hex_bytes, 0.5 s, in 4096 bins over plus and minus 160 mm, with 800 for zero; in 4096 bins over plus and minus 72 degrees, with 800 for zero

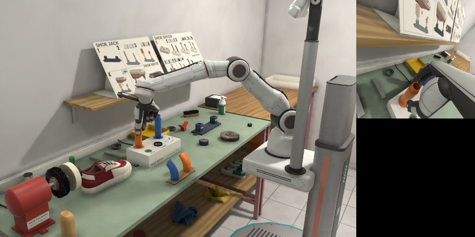R -193 593 1566, -17 98 5, 10 -4 99, 51, tips 22 31 176, 34 103 178, 9 102 178, -14 60 86, -31 57 78. Base. Camera 762, 0 32 95, 100 0 0

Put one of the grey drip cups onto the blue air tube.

7D181077C800800800A038008008008008008008008008008037D78637FF80880F800800800
